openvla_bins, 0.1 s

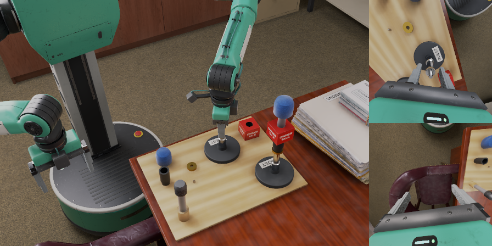R -292 132 1019, 7 71 70, 86 -39 32, 110. L 120 16 1295, 7 68 73, 17 -73 67, 46. Camera 1036, -6 -71 -70

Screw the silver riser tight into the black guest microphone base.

128 128 128 128 128 128 255 128 132 132 126 128 128 106
